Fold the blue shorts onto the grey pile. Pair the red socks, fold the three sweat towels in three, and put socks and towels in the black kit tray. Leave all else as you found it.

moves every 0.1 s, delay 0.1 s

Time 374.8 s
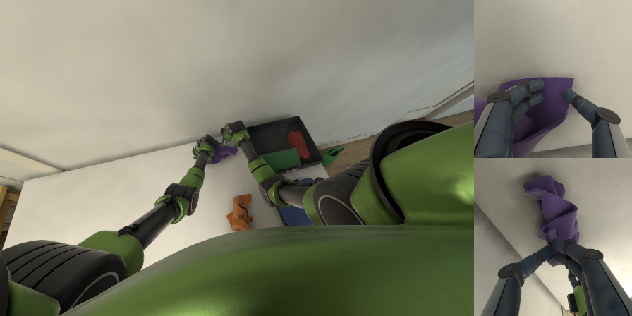C564 R483712377469594490512494401000t500491645i512506646m488507646e541650287 L452733358502600501400502509029t500523645i512477646m488478646e456643277

hold
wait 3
L500500499
L500501499
L500502499
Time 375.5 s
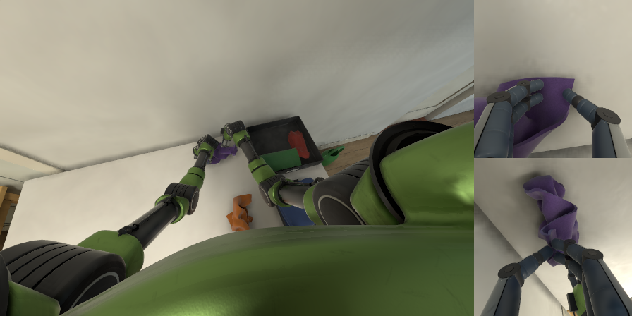C564 R483712377469594490512494401000t500491645i512506646m488507646e541650287 L452733358502600501400502509029t500523645i512477646m488478646e456642278

L500502499
L500502499
L500502499
L500502498
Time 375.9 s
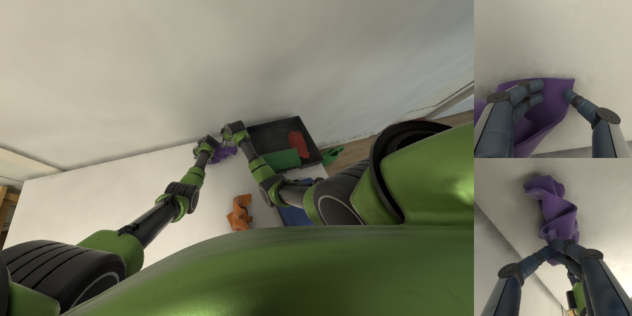C564 R483712377469594490512494401000t500491645i512506646m488507646e541650287 L452734358502600501400502509029t500523645i512477646m488478646e456642278

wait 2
L500501499t500501500
Lt500501501
Lm500499501
Li500499501
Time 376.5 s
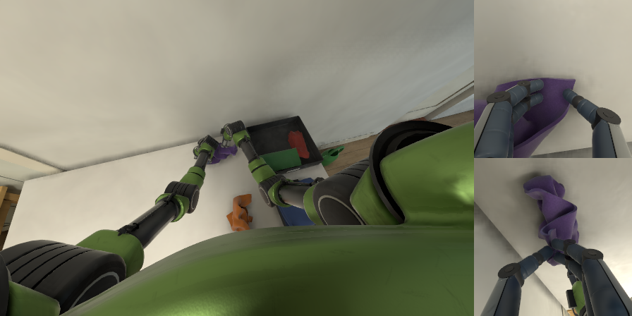C564 R483712377469594490512494401000t500491645i512506646m488507646e541650287 L452735359502600501400502509029t500524645i512477646m488478646e456642279

hold
hold
Lt500502500m500499500
hold
Li500499500
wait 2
Lt500496500i500505500m500505500
hold
Lt500496500i500505500m500505500
Lt500496500i500505500m500505500
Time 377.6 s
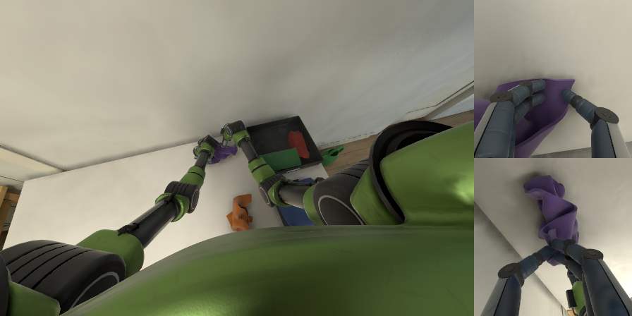C564 R483712377469594490512494401000t500491645i512506646m488507646e541650288 L452735359502600501400502509023t500521645i512481647m488481647e456642279

L500501498t500496500i500505500m500505500
Lt500496500i500505500m500505500
Lt500496500i500505500m500505500
R500499499 Lt500496500i500505500m500505500
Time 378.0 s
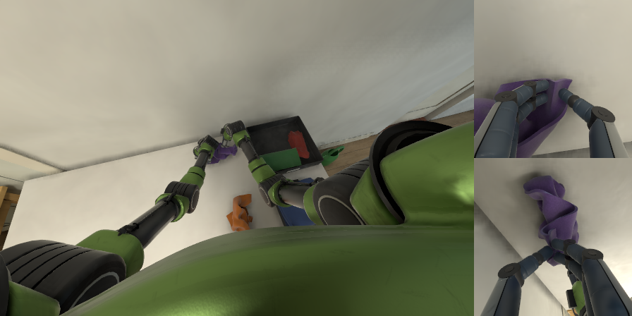C564 R483712377469594490512494401000t500491645i512506646m488507646e541650287 L452735359502600501400502509013t500516645i512486647m488486647e456642279

Lt500496500i500505500m500505500
Lt500496500i500505500m500505500
Lt500496500i500505500m500505500
Lt500496500i500505500m500505500
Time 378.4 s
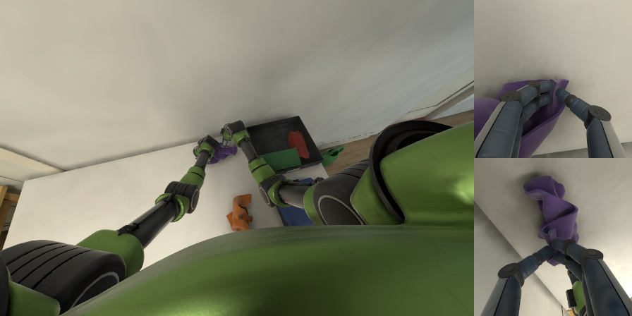C564 R483712377469594490512494401000t500491645i512506646m488507646e541650287 L452735359502600501400502509004t500512645i512492647m488491647e456642279

Lt500496500i500505500m500506500
Lt500499500i500506500m500506499
Li500506500m500503499
Lt500492497i500506497m500507497
Lt500483492i500512493m500514493
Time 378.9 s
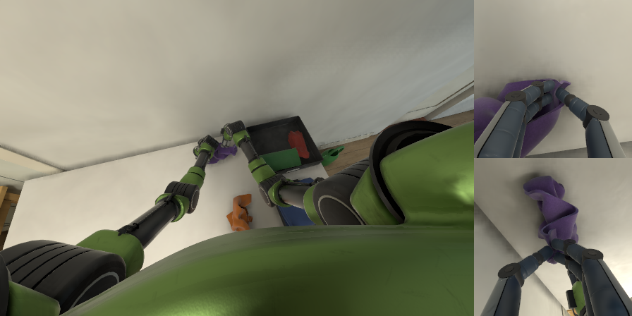C564 R483712377468594490512494401000t500491645i512506646m488507646e541650288 L452734359502600501400502509001t500512646i512495648m488494647e456642279

Lt500475487i500518490m500520490
Lt500475487i500519490m500520490
L500500498t500476487
hold
L500501499
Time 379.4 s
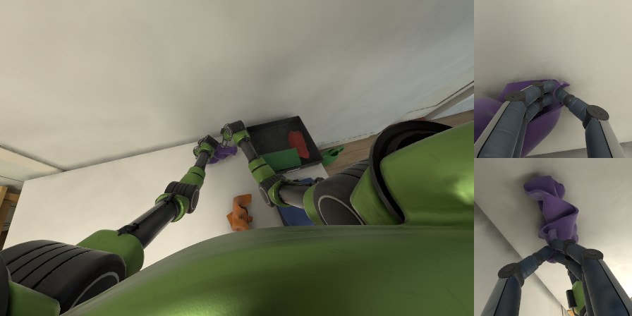C564 R483712377469594490512494401000t500491645i512506646m488507646e541650287 L452734359502600501400502509000t500511645i512495647m488496647e456642279

hold
hold
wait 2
R501494498501500499500 L498490498500502501500
R502489497501500498500 L496478497500504501500
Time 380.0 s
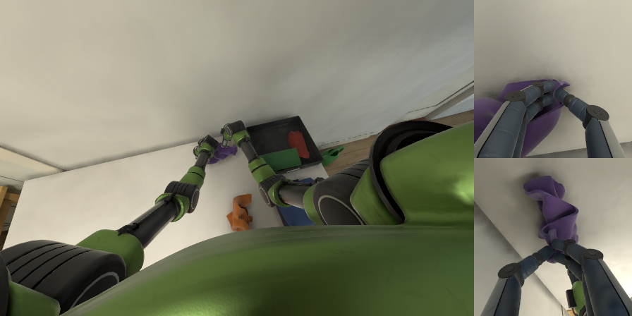C564 R483712377469594490512494401000t500491645i512506646m488507646e541650288 L452735359502600501400502509000t500511645i512495647m488496647e456642279

R503481494502499496500 L495463496500507501500
R504476492502499496500 L494454495500510500500
R505471490503499495500 L494449493500514500500
R506470489502499494500 L494449493500517501500
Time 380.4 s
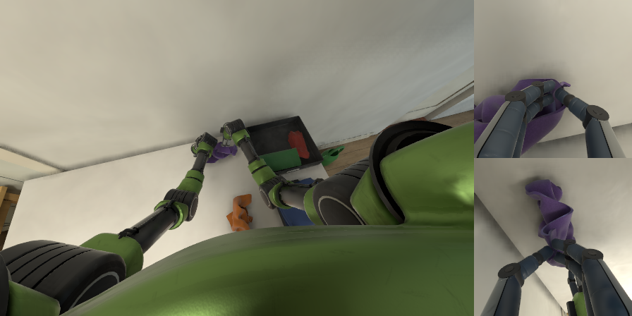C564 R484707376472596492512495401000t500491645i512506646m488507646e541651285 L451724357501600501401501517000t500511645i512495647m488496647e455646271

R506470488502498494500 L496453492500519501500
R506472488501498494500 L497458492500520501500
R507474488502498495500 L498462491500520501500
R507475488502498495500 L498464490500520501500
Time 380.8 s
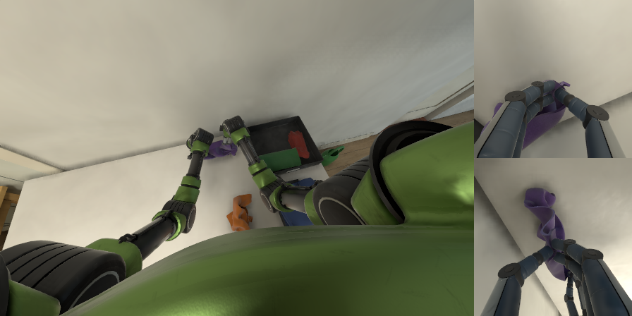C564 R487697372479598494513497401000t500491645i512506646m488507646e542652282 L449708355501600500407501538000t500510645i512495647m488496647e453650263

R507475486501498495500 L499466489500520501500
R507474485501498495500 L500466488500521501500
R507473484501499495500 L500465488500521500500
R508472483502499495500 L500464486499520500500
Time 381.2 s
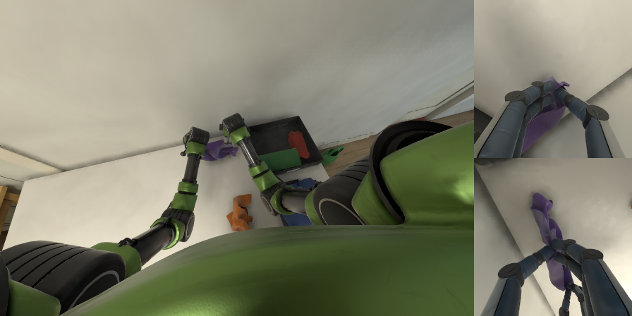C564 R489688368485599496515498401000t500491645i512506646m488506646e543653280 L449695352500600501419499559000t500510645i512495647m488496647e452652256

R509469481502498495500 L501461483499520500500
R510467477501498495500 L502458480499520500500
R511465473501498495500 L503455477500520500500
R512464470501498495500 L503455473500519500500
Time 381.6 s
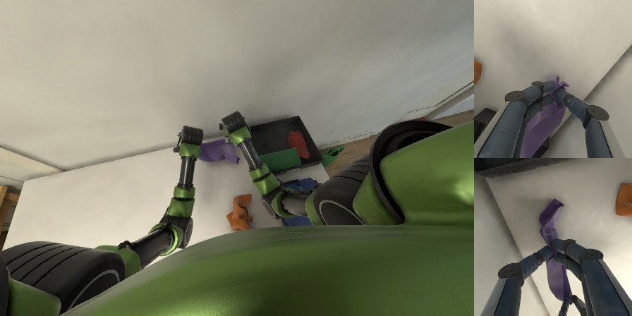C564 R492677362490600498517500401000t500491645i512506646m488506646e544653277 L449682347499600500436500577000t500510645i512495647m488496646e451653251

R512463468501497495500 L504455470500517500500
R512464467501497495500 L504457468499516500500
R511468468500498496500 L505461470499514500500
R510472471500498496500 L505467473499512500500
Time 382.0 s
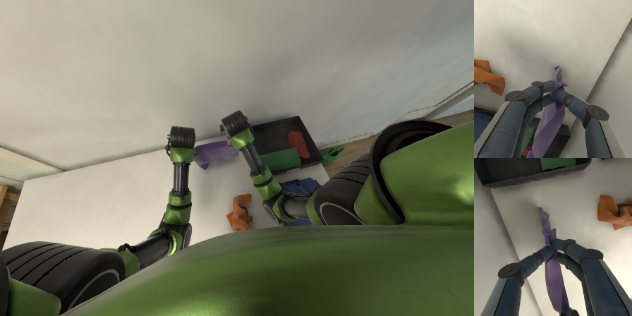C564 R497665351496600500520501402000t500491645i512506646m488506646e545654274 L450666337499600500455499589000t500510645i512495647m488496646e450654247

R508478477 L504474478500509500500
R506483483500499498500 L503481483500507499500
R504490490 L502489490
L501495495
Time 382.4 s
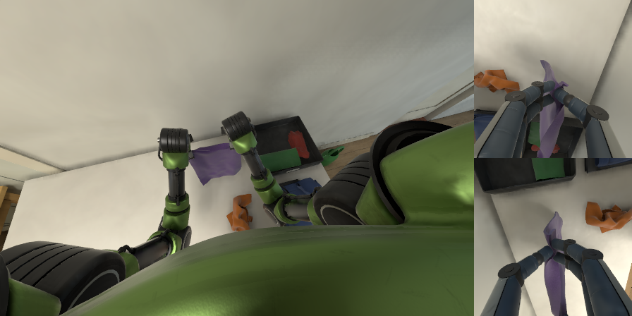C564 R500656343500600500522501402000t500491645i512506646m488506646e545654272 L451656329499600501466499594000t500510645i512495647m488496646e450654245

L500498498499500500500
L500499499
hold
hold
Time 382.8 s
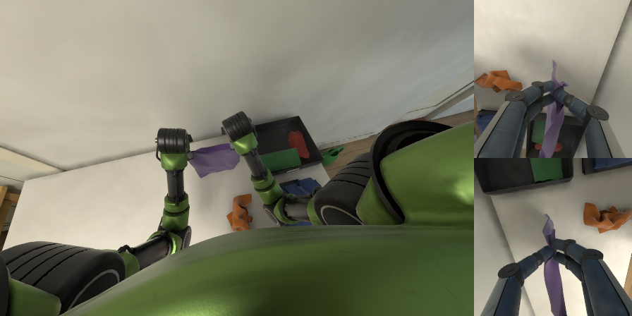C564 R500655342500600500522500402000t500491645i512506646m488506646e545654272 L452655328500600500468500595000t500510645i512495647m488496646e450654245

Li500518490
hold
hold
hold
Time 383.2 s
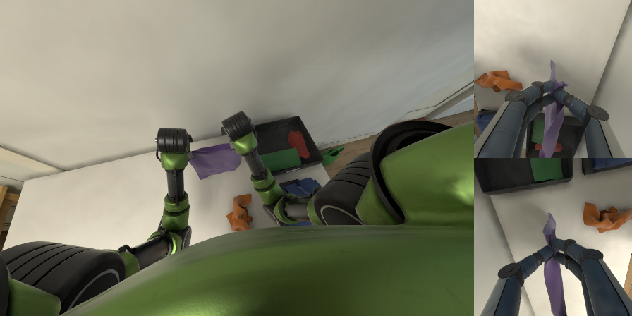C564 R500655342500600500522500402000t500491645i512506646m488506646e545654272 L452655328500600500467500595000t500510645i512496647m488496646e450654245

hold
hold
hold
R503499491 L502499491
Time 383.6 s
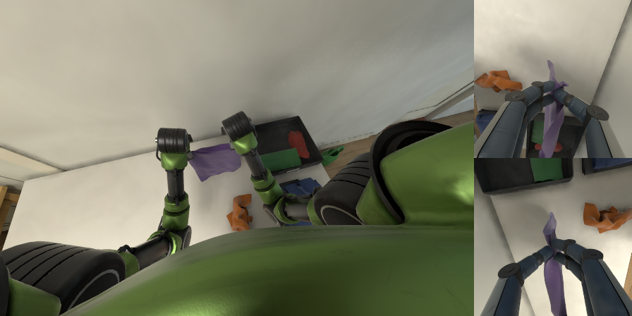C564 R500655342500600500522500402000t500491645i512506646m488506646e545654272 L452655328500600500467500595000t500510645i512496647m488496646e450654245

R506499482 L504499482
R510499471 L507500470
R512500465500501500500 L508500463500499500500
R511505469 L507505467
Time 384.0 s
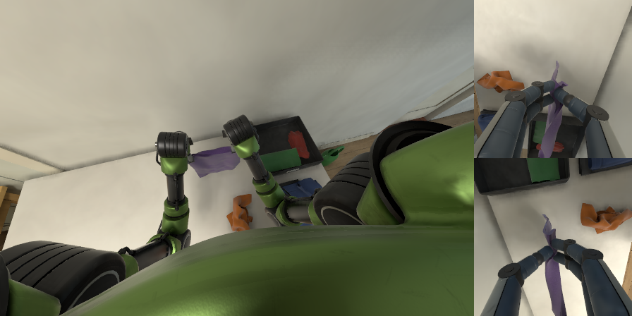C564 R502655337500600500522500402000t500491645i512506646m488506646e548655268 L453655323500600500467500595000t500510645i512496647m488496646e450655241

R507511480 L504512479
R502519500 L499520499
R496524517 L494525517
R492522531 L491522531
